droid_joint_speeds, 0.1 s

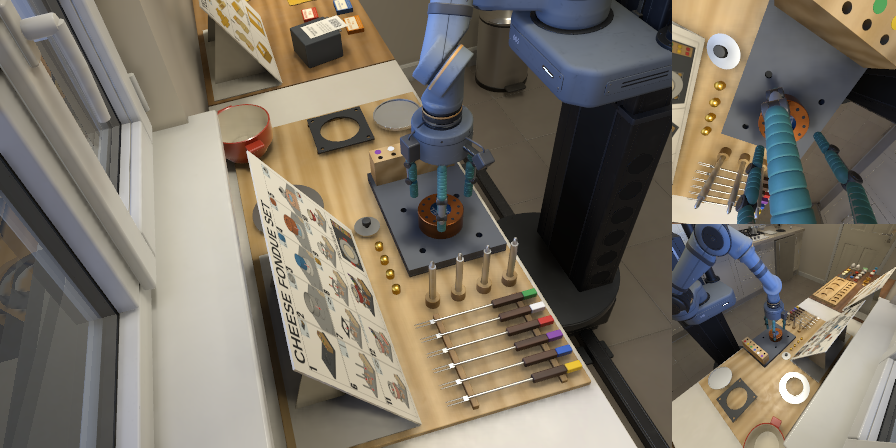R joints 30 -84 43 103 -10 39 65, 417 230 889, 0 0 -100, -35 -94 0, 101. Torso joints 796. Base. Camera 694 929 1662, -7 -68 -73, -96 24 -13

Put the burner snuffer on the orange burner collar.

[0.00, 0.00, 0.00, 0.00, 0.00, 0.00, 0.00, 0.21, 0.000, 0.000, 0.000, 0.00]
